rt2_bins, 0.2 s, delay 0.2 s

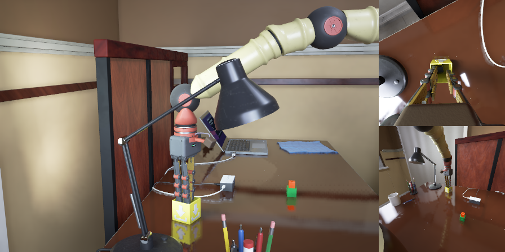R 489 684 821, 0 -1 -100, 39 -92 0, 25. Camera -304 1208 1187, 82 -55 -17, -56 -83 -1

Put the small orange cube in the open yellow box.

0 127 121 146 127 128 131 175
